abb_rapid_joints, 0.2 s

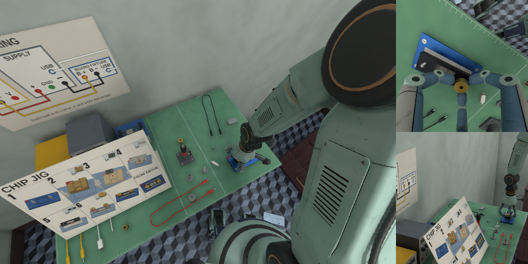R joints -13 24 137 -9 11 -103, 298 73 37, 0 0 -100, -57 82 0, 30, tips 0 -23 132, 20 12 133, -20 12 132. Torso joints 277. Base. Camera 38 219 709, 49 7 -87, 13 -99 0
MoveAbsJ [-12.7,24.2,137.3,-9.2,11.2,-103.0], vmax, fine, tool0;
g_MoveTo 30.4;
Set_thumb [0.0,-23.1,132.1];
Set_index [19.7,11.6,132.6];
Set_middle [-20.2,12.0,132.4];
Set_torso [276.7];
Set_base [0.0,0.0,0.0];

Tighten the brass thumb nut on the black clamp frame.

MoveAbsJ [-12.8,24.2,137.3,-9.5,11.1,-129.6], vmax, fine, tool0;
Set_thumb [0.0,-23.7,132.0];
Set_index [19.9,11.8,132.7];
Set_middle [-20.3,12.1,132.3];
Set_base [0.0,-0.2,0.0];
